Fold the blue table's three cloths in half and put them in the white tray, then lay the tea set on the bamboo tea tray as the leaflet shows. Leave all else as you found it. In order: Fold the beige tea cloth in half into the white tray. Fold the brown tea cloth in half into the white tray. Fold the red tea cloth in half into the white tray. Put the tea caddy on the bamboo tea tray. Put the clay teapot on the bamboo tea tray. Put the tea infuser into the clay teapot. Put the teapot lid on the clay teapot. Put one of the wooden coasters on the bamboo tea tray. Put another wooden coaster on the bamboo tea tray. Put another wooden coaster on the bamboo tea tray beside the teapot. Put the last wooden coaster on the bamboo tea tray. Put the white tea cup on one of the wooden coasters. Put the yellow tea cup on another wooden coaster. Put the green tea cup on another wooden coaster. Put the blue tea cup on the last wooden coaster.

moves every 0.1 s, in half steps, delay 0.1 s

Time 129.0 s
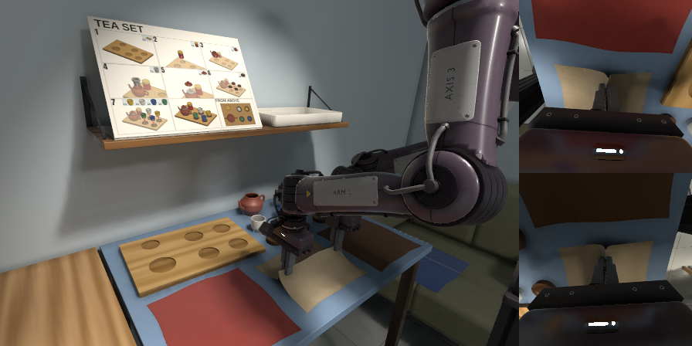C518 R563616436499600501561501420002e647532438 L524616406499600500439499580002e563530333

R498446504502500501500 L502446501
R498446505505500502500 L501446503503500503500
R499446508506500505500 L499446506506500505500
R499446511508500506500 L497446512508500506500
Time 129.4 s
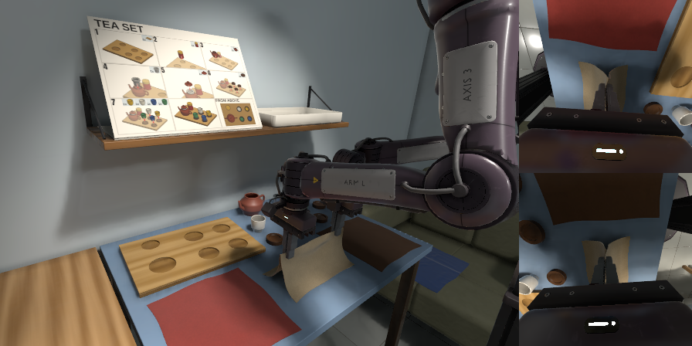C518 R562604437498600503561504421002e649532436 L524604406498600503439496579002e570529333

R498448514510500507500 L496448514507500508500
R497450516510498507500 L497448516509500509500
R495450520511500509500 L495448520512500508500
R496452523511500509500 L496452524512500508500
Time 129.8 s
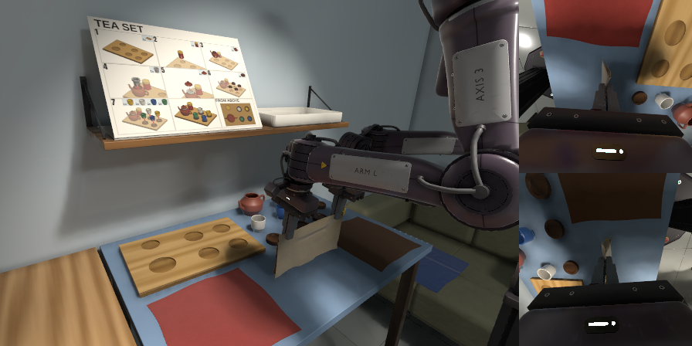C518 R561592440492599510561513422002e653533436 L523592410492599510440487579002e574529332

R496452527511500509500 L497452530511500509500
R497454531512500508500 L497454531511500509500
R496464527512500508500 L497462525511500509500
R497474521508500506500 L498474519508500506500
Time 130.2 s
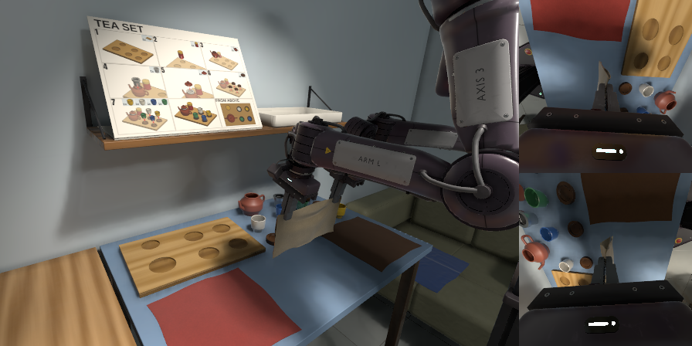C518 R560582446485597519559524423002e655532440 L521582416485597518440477577002e574529332

R500486509 L499486511505500502500
hold
R503500499502500501500
hold
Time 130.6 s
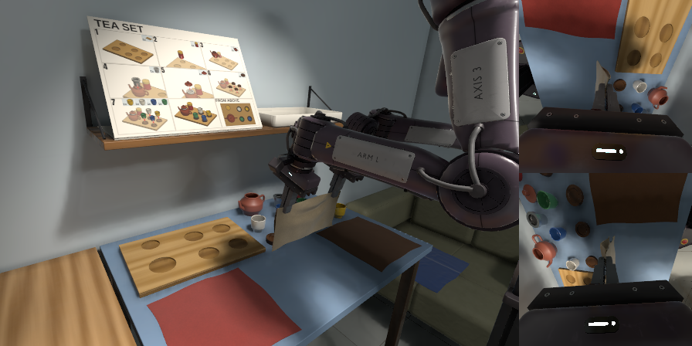C518 R560580448484596522559527424002e656531442 L521580418484596521441473576002e573528331

hold
hold
hold
hold
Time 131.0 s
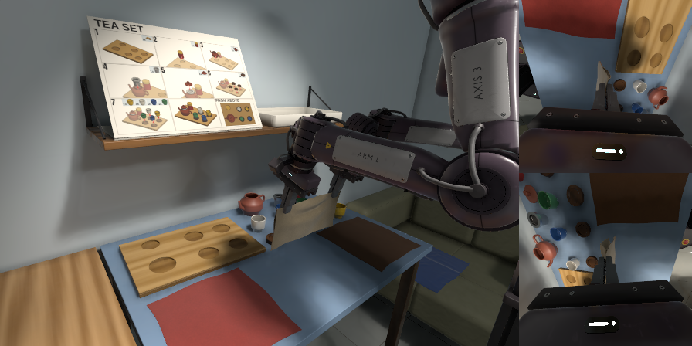C518 R560580448484596522559527424002e656531443 L521580418484596521441473576002e573528331

hold
hold
hold
hold
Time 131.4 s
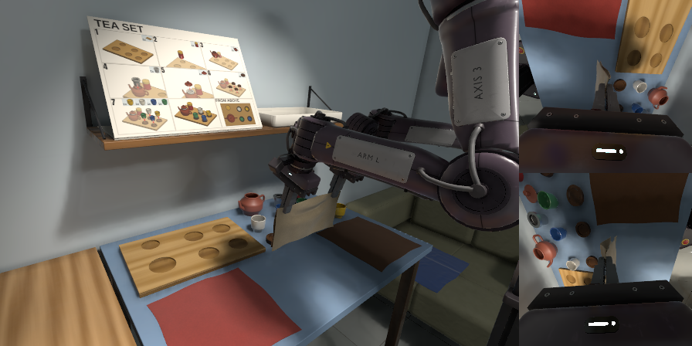C518 R560580448484596522559527424002e656531443 L521580418484596521441473576002e573528331

hold
hold
hold
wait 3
R502484514503500503500 L503486512503500503500
